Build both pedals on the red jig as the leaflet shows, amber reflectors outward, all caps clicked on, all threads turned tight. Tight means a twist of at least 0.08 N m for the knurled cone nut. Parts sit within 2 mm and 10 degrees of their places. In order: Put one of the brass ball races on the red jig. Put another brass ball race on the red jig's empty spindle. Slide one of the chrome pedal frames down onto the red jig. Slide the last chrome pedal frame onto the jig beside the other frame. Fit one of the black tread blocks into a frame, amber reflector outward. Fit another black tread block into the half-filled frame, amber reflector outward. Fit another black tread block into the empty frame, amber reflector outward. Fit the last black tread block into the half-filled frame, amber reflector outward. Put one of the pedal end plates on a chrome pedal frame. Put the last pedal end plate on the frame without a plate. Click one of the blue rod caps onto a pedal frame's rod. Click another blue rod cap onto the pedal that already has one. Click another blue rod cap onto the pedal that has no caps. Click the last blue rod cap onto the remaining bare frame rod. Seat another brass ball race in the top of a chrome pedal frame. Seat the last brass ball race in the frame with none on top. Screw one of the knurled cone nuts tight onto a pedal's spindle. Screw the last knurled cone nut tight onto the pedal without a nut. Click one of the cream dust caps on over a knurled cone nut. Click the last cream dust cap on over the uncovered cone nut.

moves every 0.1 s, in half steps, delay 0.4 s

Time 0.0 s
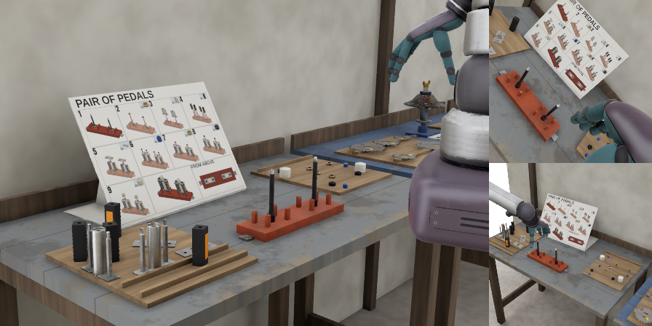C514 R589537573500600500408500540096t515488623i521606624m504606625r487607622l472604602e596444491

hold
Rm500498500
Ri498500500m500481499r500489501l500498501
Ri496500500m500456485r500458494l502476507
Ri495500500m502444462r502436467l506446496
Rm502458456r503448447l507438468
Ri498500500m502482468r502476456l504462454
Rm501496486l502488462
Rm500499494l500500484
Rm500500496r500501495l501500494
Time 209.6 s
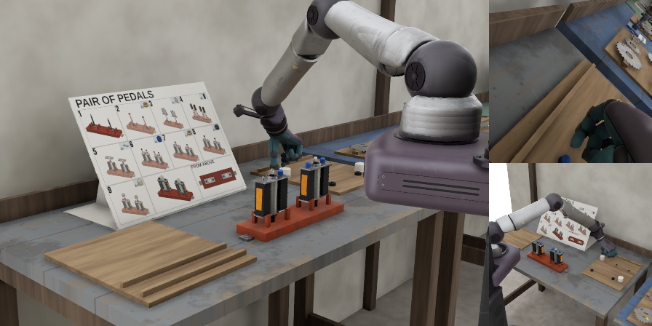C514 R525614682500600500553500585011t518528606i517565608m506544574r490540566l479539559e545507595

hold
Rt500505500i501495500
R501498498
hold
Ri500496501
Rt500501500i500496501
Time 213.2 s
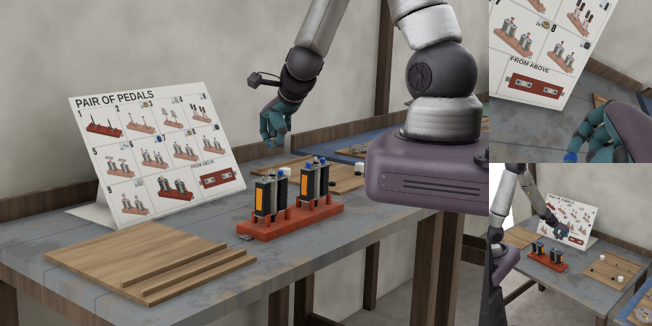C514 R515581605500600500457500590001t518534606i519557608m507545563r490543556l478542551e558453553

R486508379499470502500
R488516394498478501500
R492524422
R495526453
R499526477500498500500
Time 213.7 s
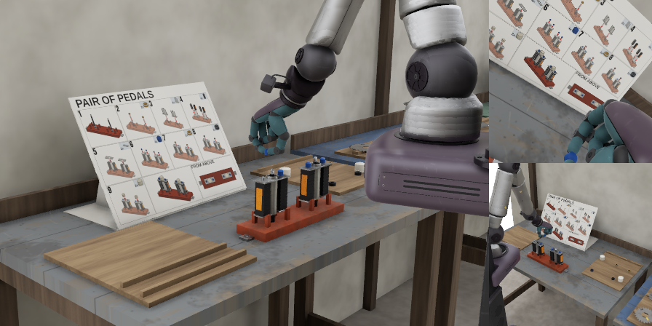C514 R512580581500600501433500574001t518534606i519557608m507545563r490543556l478542551e566448547

R500520492
R501514498
hold
hold
hold
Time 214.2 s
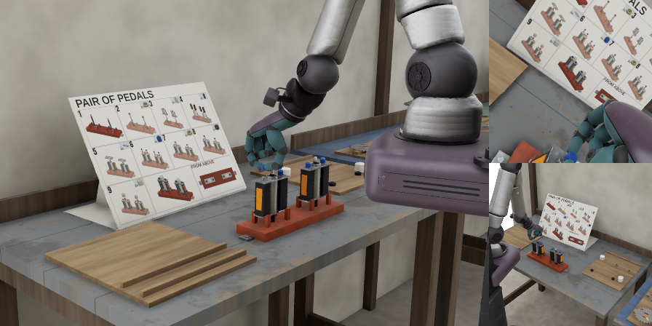C514 R510584566500600500426500567001t518534606i519557608m507545563r490543556l478542551e562450548

hold
R500502500504500501500
R500504500506500500500
R500506500508500500500
R500506500
R502506501e495510517
R502508501e497510518
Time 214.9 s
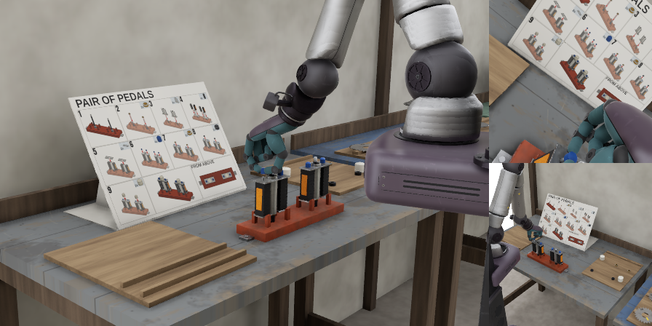C514 R510586566500600501426499567001t518534606i519557608m507545563r490543556l478542551e560451551

R502508501
R502508501
R501506498
R502506499
hold
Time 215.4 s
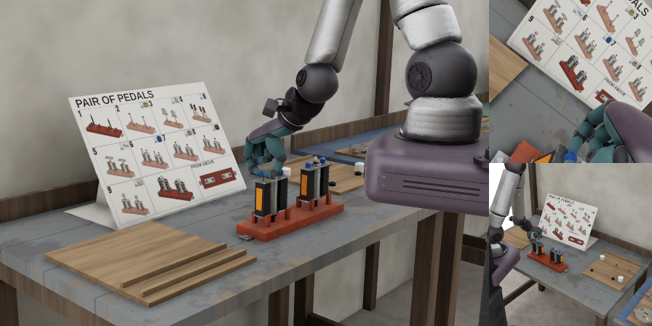C514 R510588566500600504426497567001t518534606i519557608m507545563r490543556l478542551e558453553

R502504501
hold
hold
hold
R502498501t501504499i501495498
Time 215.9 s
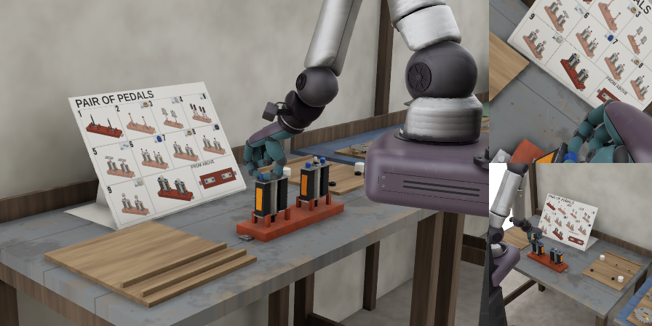C514 R510589566500600504426497567001t518534606i519557608m507545563r490543556l478542551e557454555

R502496499t500501499i500498499
R502492499t500499500i500501500
R502488499t500497501i500503500
R502482501t500495500i500505499
R502480501
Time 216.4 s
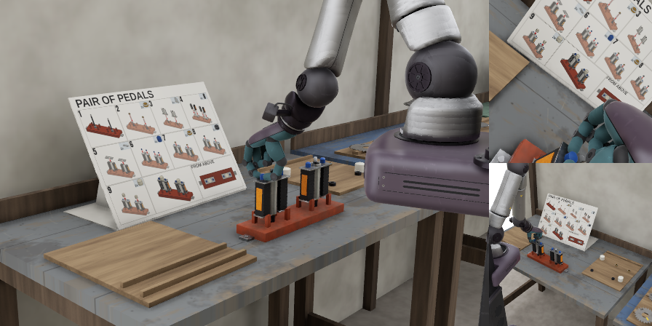C514 R510589566500600504426497567001t518534606i519556608m507545563r490543556l478542551e556454555

Rt500499500i499504500m500499503r500498502l500499501
Rm500499507r500499504l500499503
Rm500498507r500497505l501497504
Rm500500506r500499506l501499505
Rm500500505
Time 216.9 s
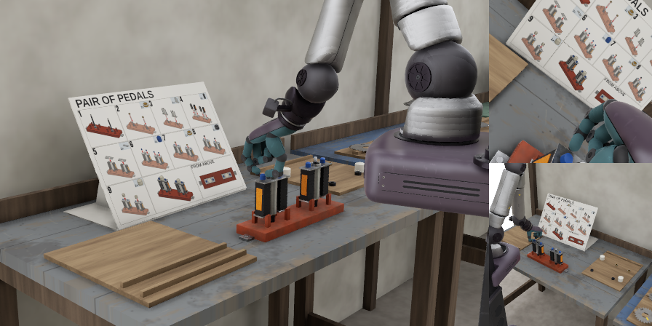C514 R510587566500600504426497567007t518531606i518560607m507545563r490543556l478542551e559452552

Rr500500504l500499503
R501498498499500502500t500505500i501495500r500500503l500500503
R501496498
R502496499497500503500i501495500
R502500499497500503500i500496500
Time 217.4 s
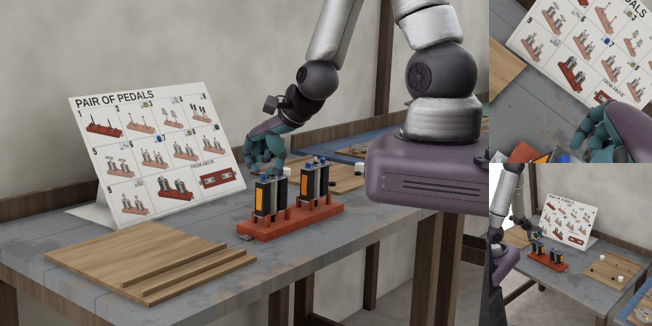C514 R510586566500600504426497567008t518530607i518563608m507543572r490540563l479539557e559452551

R502504501497500503500t500501500
R500506500t500498500i499500500
R502508501t500504497i501494497m500500499r500500499l500500499
R502510499t500502500i500499500m499500501r500500501l501500500
R504512499t500505497i501494497m500500499r500500499l500500499
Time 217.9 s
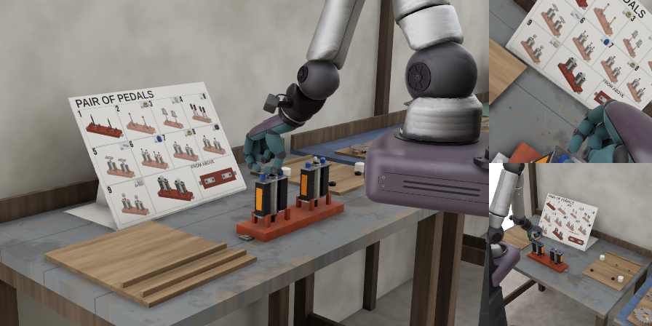C514 R510586566498600503426497567000t518535607i519558608m507543574r490540566l479539559e560451551

R505514497m500500498r500500497l500500498
R505518497t500501500i500499500m500500497
R505520497m500500497l500500498
R502522499m500501498r500501499
R505524497
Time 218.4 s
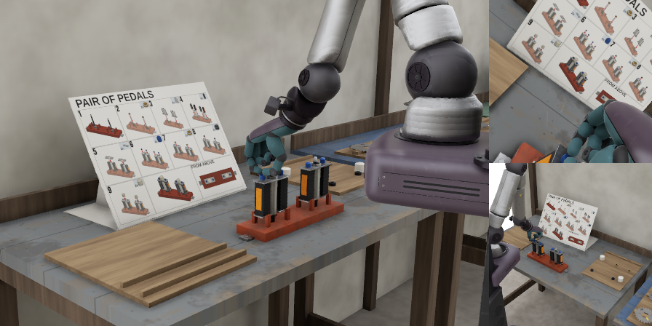C514 R510587565497600502426496567000t518537605i519554606m506543574r490540566l479539559e559453554

R505528497
R505532497
R505534497
hold
Rm500500501
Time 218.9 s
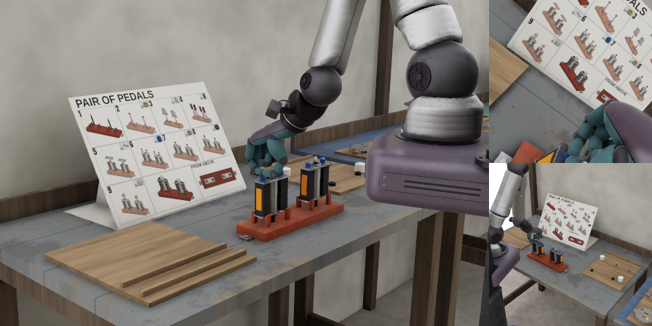C514 R510588565496600503426495567000t517538603i520551602m507544570r490541562l478539556e558454556

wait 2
R505522497t500499504i499501506r500499501l501500501
R505514497t500494505i498508507m500500502r500500502l501500502
R505504497t500491504i497514507l500500502
R504494499t500487506i497517507m500500502r500500502l500500502
R505476506i497518508m499500502
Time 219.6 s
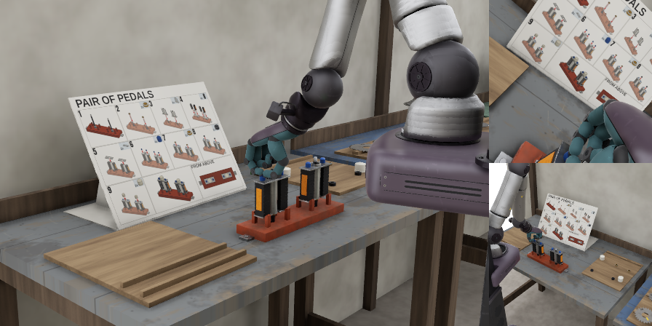C514 R510589565496600504426494567000t517538601i520552601m507544570r490541562l478539556e557455557

R507460519t500495501i497516506r500499502
R515452548i499506502
R525456578i500499500m500500501
R533474606t500500499i501496499
R537490622
